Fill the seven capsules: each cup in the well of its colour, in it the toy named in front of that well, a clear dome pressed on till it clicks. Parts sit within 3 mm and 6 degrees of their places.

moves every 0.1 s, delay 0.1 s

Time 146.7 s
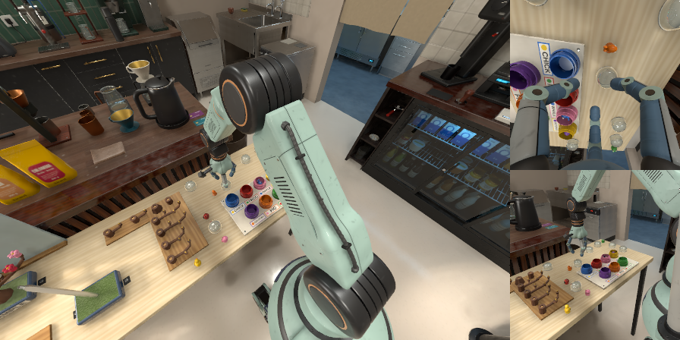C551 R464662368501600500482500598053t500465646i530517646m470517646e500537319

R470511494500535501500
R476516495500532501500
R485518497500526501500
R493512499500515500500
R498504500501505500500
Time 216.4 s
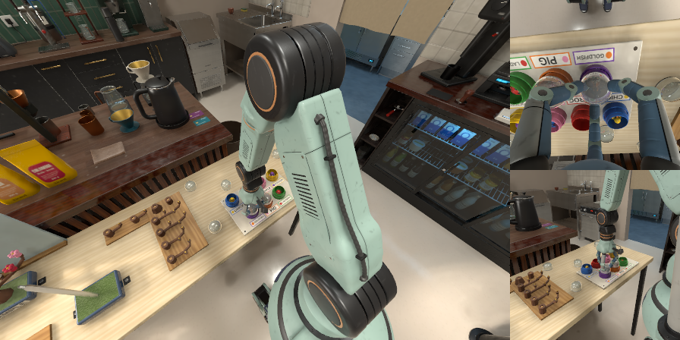C551 R496671339500600500400500499040t500473646i526515645m476513645e511526313

Rt500508498i491495497m509495497
Rt500507498i492496498m508496497
Rt500506498m507496498
Ri493497498
Rt500505498m506497498
R500500500t500504499i495498499m505498499
Rt500501500i498499500m502499500
R500500500t500499500i501500500m499500500
R500499500t500497500i503501500m497501500
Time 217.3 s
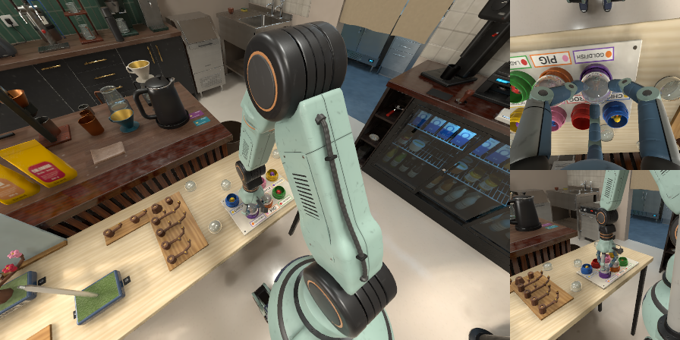C551 R496670339500600500400500499042t500472647i527516646m475514647e511526313

R500497500t500495500i504502500m496502500
R500491500t500493500i506504500m494504500
R500484501i503502500m496503500
R501477505
R503473512m499501500
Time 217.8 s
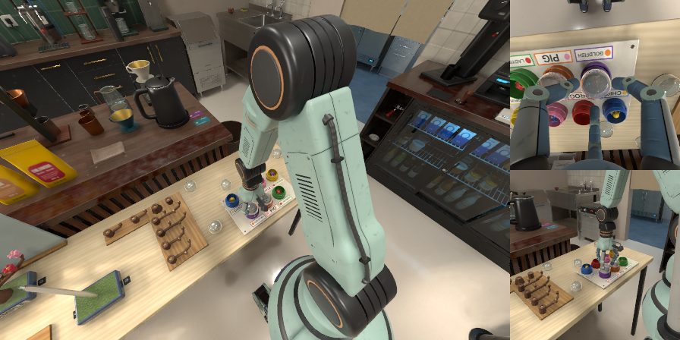C551 R496666340500600500400500499056t500464647i532519646m469517647e513524310

R506475525
R509480538
R510487546
R510494549
R511498549
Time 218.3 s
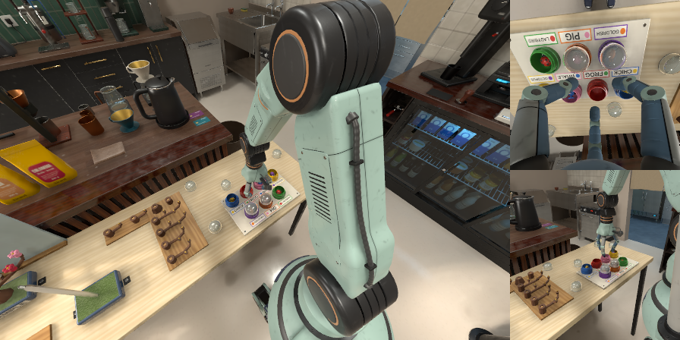C551 R499654355499600500400499499057t500463647i532519646m469518647e519521309

R511500549
R510502545
R509503541
R507504534
R506505525
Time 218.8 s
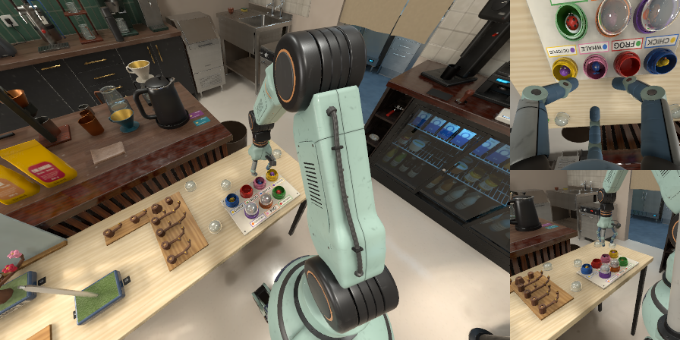C551 R505654380499600499400499498057t500463647i532519646m469518647e521530322

R503504513
hold
hold
hold
hold
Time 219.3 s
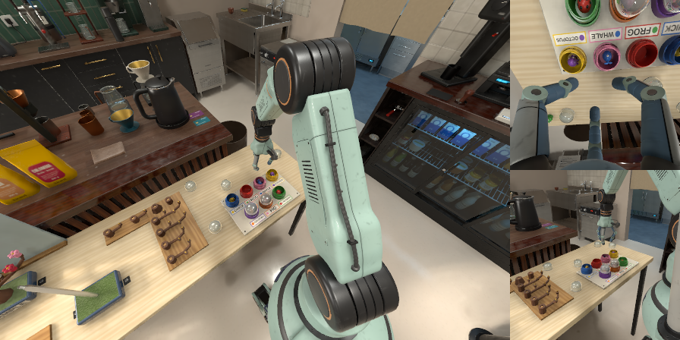C551 R506656387499600500400499498057t500463647i532519646m469518647e522533326

B501500500
B510499500
B524498499
R499502503500500499500 B537497499
B540496499
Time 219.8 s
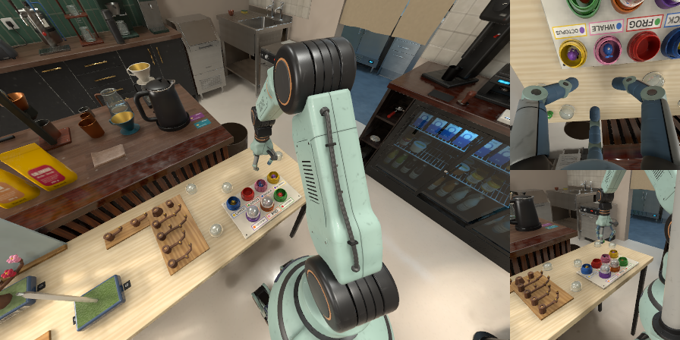C551 R506655387499600500400499498057t500463647i532519646m469518647e522533325

R499501501 B532497499
B515498499
hold
hold
hold
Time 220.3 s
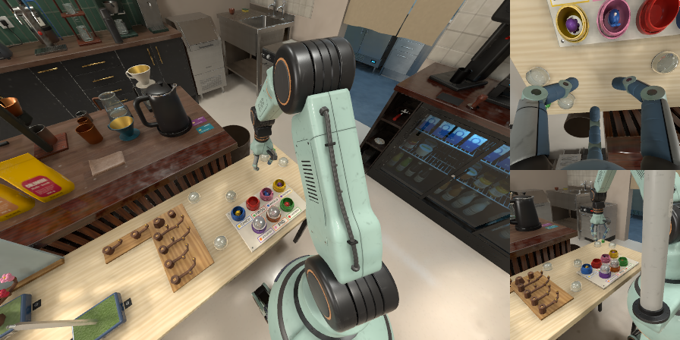C551 R506656387500600500400500498057t500463647i532519646m469518647e521533326

hold
hold
hold
hold
hold
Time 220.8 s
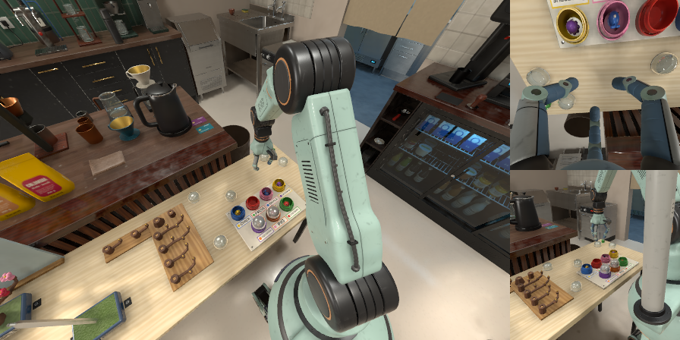C551 R506656387500600500400500498057t500463647i532519646m469518647e522533326

hold
R500508500t500503499i497498499m504498499
R501516501500501500500t500510498i489493497m512493497
R504516510500507500500t500505499i495497499m506497499
R508511523500514500500t500498501i501501501m497502501
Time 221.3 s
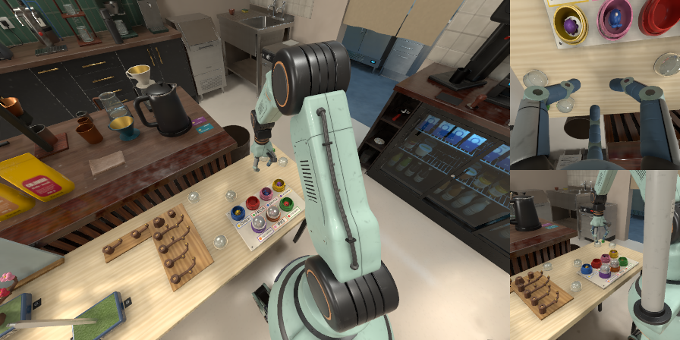C551 R507660388500600500400500500044t500469645i527515645m475514645e521535328

R513506535500523500500i505503502
R517502544500529500500
R519501549501532500500
R519501549501532500500
R519501549501532500500
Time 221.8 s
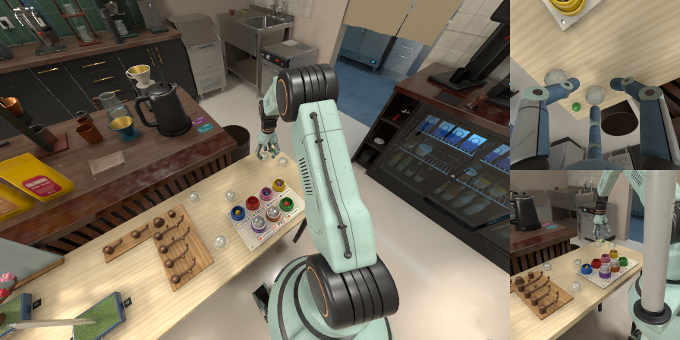C551 R515662409500600500412500547053t500465647i530517647m470517647e525547338

R518503549501532500500
R517507546501530500500
R515511540501527500500
R511516530501523500500
R507518519502518500500
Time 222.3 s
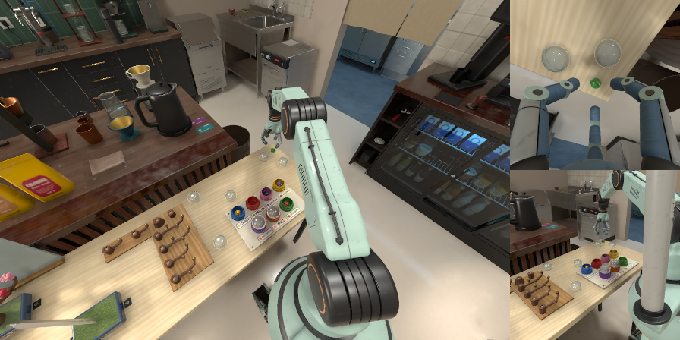C551 R524666433500600499450501587053t500465647i530517647m470517647e531571351

R503511509502510500500
hold
hold
hold
R500508501500501500500t500505500i496498500m505497500
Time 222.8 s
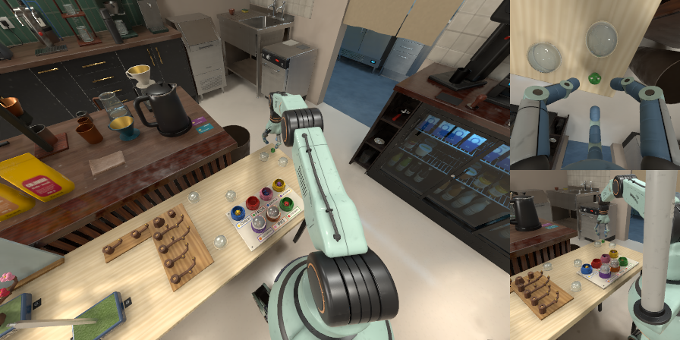C551 R525670436500600500461500592053t500465647i530517647m470517647e532580354

R500516501500502500500
R500520500500503500500t500505500i496497500
R500521500500503500500t500505500i496497500m505497500
R500518500t500505500i496497500m505497500
R500514500t500505500i496498500
